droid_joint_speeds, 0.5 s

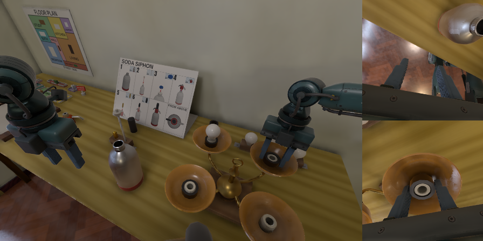R joints 105 50 -115 100 -72 79 74, 438 -236 138, -16 8 -98, -49 -87 0, 44. L joints 116 77 -107 130 -80 93 -133, 329 301 209, 0 0 -100, -9 -100 0, 54. Torso joints 350. Base. Camera 114 7 529, 77 7 -63, 9 -100 0

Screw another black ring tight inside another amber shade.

[0.16, 0.22, -0.16, 0.29, -0.17, -0.41, 2.26, 0.62, 0.00, 0.00, 0.00, 0.00, 0.01, 0.01, 0.00, 0.51, -0.002, 0.000, 0.000, 0.000]
